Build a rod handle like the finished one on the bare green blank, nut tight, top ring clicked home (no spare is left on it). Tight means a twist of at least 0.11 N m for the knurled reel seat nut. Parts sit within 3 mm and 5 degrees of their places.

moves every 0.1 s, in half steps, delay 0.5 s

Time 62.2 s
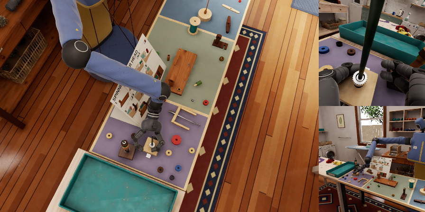C569 R499844318484548414402481507038t500471658i515531660m485532660e425735399

R497496512t500498501
hold
hold
hold
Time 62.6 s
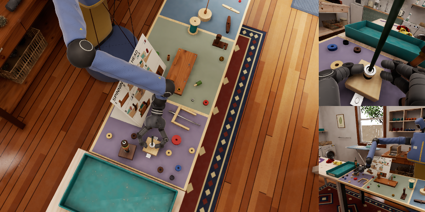C569 R503845327485548413402481507040t500469658i515531660m485532660e429736400

R500494503
hold
hold
R489494498
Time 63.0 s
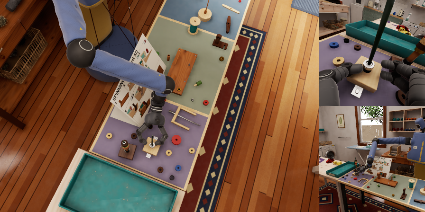C569 R502845328485548413402481507042t500467659i515531660m485532660e430736400

R481494494
R486494491
R495496486t500503499
R498496484t500504499
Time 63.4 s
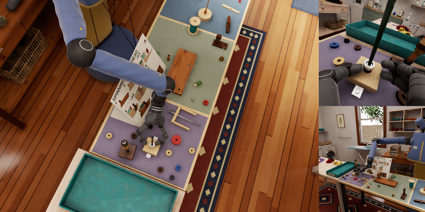C569 R502845328485548413402481507042t500467659i515531660m485532660e430736400

R497496485t500505499
R492496486
R488496487500500500500t500505499
R486496488t500506499
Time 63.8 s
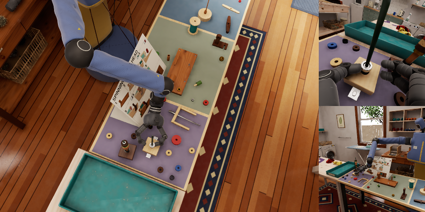C569 R501844325485548413402481507045t500464659i515531660m485532660e428735400

R486496491t500507499
R483496493t500507499
R482496496t500507498
R493496493t500507498
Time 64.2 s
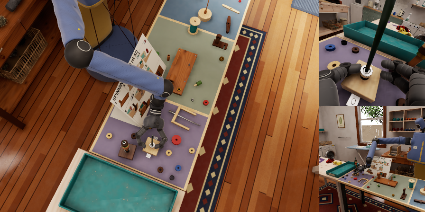C569 R500844322485548414402481507045t500464659i515531660m485532660e427735399

R509496491
R526496508t500503498
R534498530t500498500e537508510
R521498546t500496500e529504509
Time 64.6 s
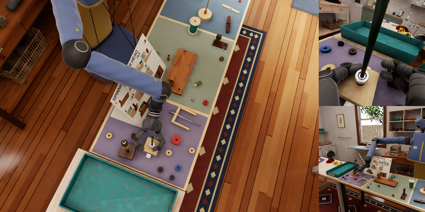C569 R498844320484548414402481507042t500466660i515531660m485532660e424735399

R503496552t500496501
R485496531
R479496505
R486498491
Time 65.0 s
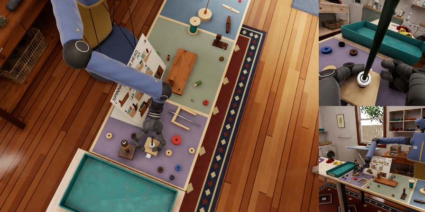C569 R502844321485548414402481507038t500471658i515531660m485532660e428736400

R494500485
R497498482t500504499
R495498484t500505499
R492498486
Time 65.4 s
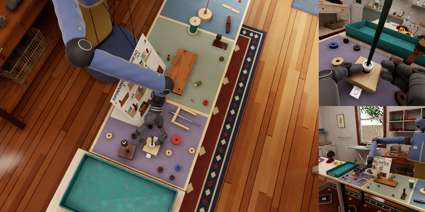C569 R501844327486548413402482506045t500464659i515531660m485532660e428735400

R489496485t500505499
R485496486t500506499
R483496490
R483496493t500507499
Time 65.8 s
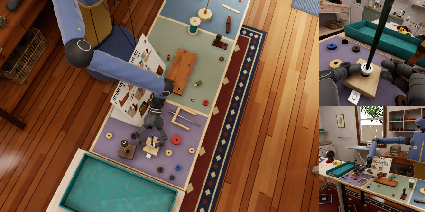C569 R501844324485548414402481506044t500464659i515531660m485532660e427735400

R483498493
R490498490t500508498
R505496489
R525496507t500504498
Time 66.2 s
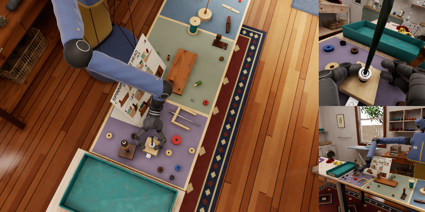C569 R499844321485548414402481507045t500464660i515531660m485532660e426735399

R534496530t500498500
R521496546t500496500
R502496550t500496500
R486496532t500497500
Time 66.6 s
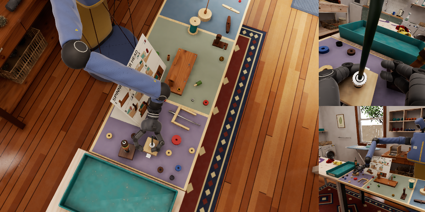C569 R499844318484548414402481507037t500472658i515531660m485532660e425735399

R480496507
R486498491t500501500
R494498485
R497498482t500505500
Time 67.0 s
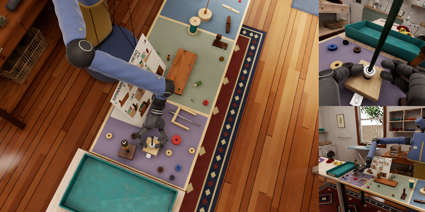C569 R502845326485548414402481507041t500468658i515531660m485532660e429736400

R495498484t500505500
R492496486t500505500
R489496485
R485496486t500506499
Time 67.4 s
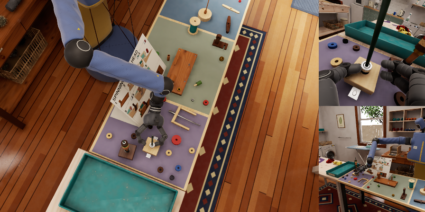C569 R501844326485548414402481506045t500464659i515531660m485532660e427736400

R483498487
R481496491t500507498
R484496495t500508497
R493496490t500508497
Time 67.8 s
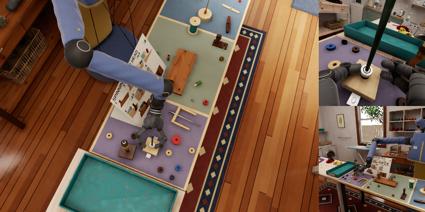C569 R500845322485548414402481507045t500464660i515531660m485532660e427736399

R506496491
R523496508e526502508
R534496527t500500499e535506511
R523496545t500498500e527508507
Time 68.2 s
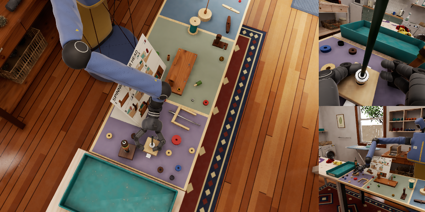C569 R498845320484548414402481507043t500466660i515531660m485532660e424736399

R503496552t500497500
R486496532t500497500
R479496505t500498500
R486498491t500501500
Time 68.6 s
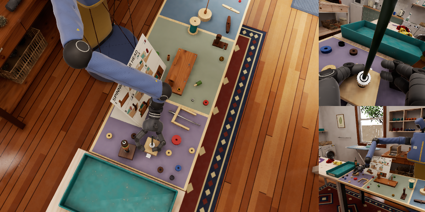C569 R503845322485548414402481507038t500471657i515531660m485532660e428736400

R494498485
R497498485t500504500
R495496484t500504500
R491496484t500505500
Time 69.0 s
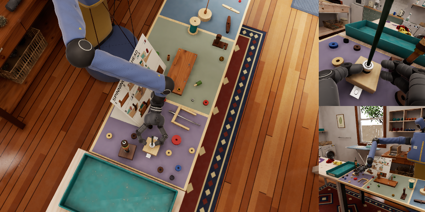C569 R501845327485548413402481506045t500464659i515531660m485532660e428735400

R488496484
R487496485t500506499
R485496489t500507499
R483496493t500507499
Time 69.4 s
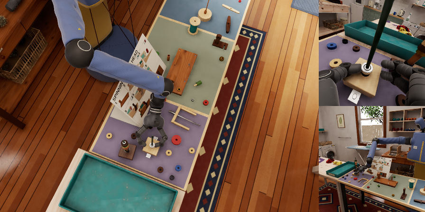C569 R501845324485548414402481506044t500464659i515531660m485532660e427735400

R481496494t500508498
R491496491
R507496490t500507497
R525496507
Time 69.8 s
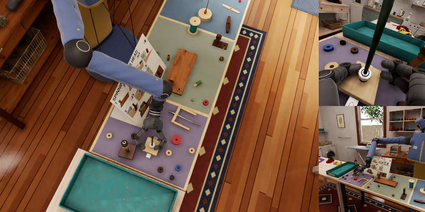C569 R499845321485548414402481507044t500464660i515531660m485532660e426735399

R534496527t500500499
R523496545t500496500
R504496554t500496500
R494496536t500496501
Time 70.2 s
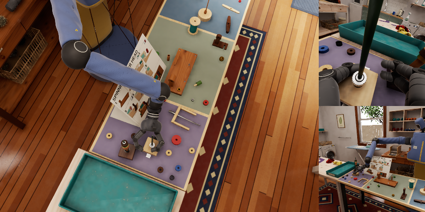C569 R499845318484548414402481507037t500472658i515531660m485532660e425736399

hold
hold
hold
hold
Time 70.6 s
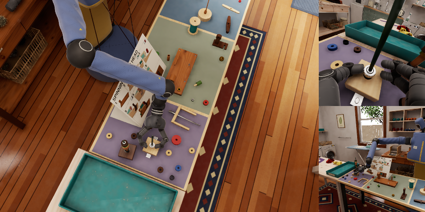C569 R502845327485548414402481506041t500468658i515531660m485532660e429736400

hold
hold
hold
hold
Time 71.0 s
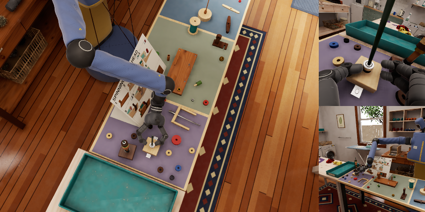C569 R502845328485548414402481507042t500467659i515531660m485532660e429736400

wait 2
R489496498
R481496494
R486496491t500501500
R495496489
R497496485t500504499
R495498484t500505499
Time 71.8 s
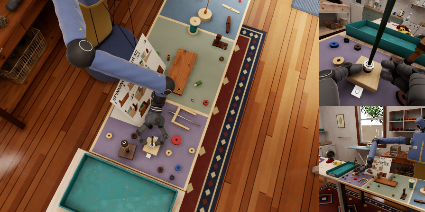C569 R502845328485548414402481507042t500467659i515531660m485532660e428736400

R491498484t500506499
R488496487
R486496488t500507499
R483496490
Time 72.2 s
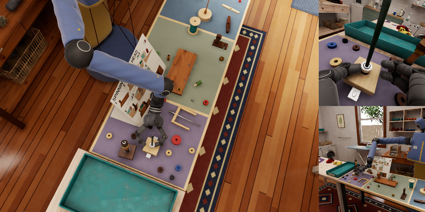C569 R501845326485548413402481506045t500464659i515531660m485532660e427736400

R481496494t500508498
R483496497
R495496494
R509494491t500506497
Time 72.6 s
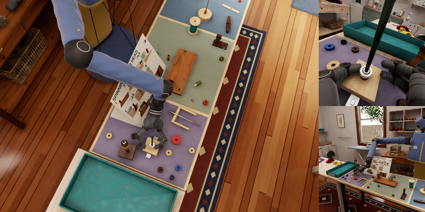C569 R500845322485548414402481507045t500464659i515531660m485532660e426736399

R526494508
R534496530t500499500
R521498546t500496501e529504509
R501496553t500496501
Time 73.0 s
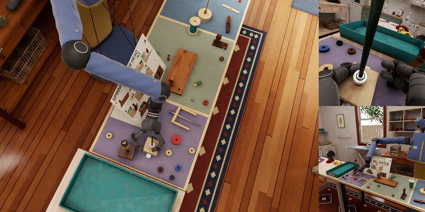C569 R497845319484548414402481508040t500469659i515531660m485532660e424736399

R486494532t500497500
R479496505t500498500
R486498491
R494498485t500503500
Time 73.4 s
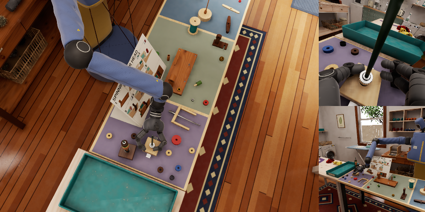C569 R503845324485548414402481507039t500470658i515531660m485532660e429736400

R497498482t500505500
R495496484t500505500
R491496484t500506499
R488496484t500506499
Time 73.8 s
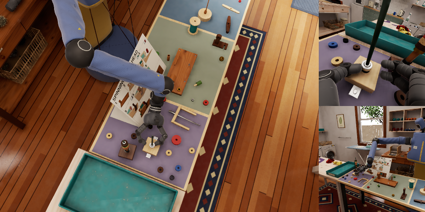C569 R501845327486548413402481506046t500463659i515531660m485532660e427736400

R485496486t500507499
R482496488
R481496491t500508498
R484496495
